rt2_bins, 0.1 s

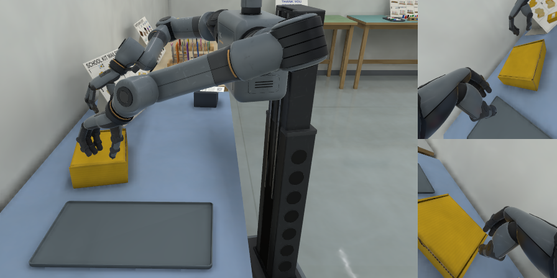R 547 -86 1024, 8 2 -100, 97 23 8, 30, tips 17 23 123, 26 70 125, 6 70 125, -15 70 121. L 515 274 1043, 10 -9 -99, -80 59 -14, 30, tips 17 -23 124, 26 -70 125, 6 -70 125, -15 -71 121. Base. Camera 406 1114 1470, -17 -88 -44, -98 19 0

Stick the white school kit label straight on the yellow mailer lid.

0 128 128 128 128 128 128 176 128 128 128 128 128 128 128 128 128 128 128 128 128 128 128 128 128 128 175 128 128 128 128 128 128 128 128 128 128 128 128 114 128 123
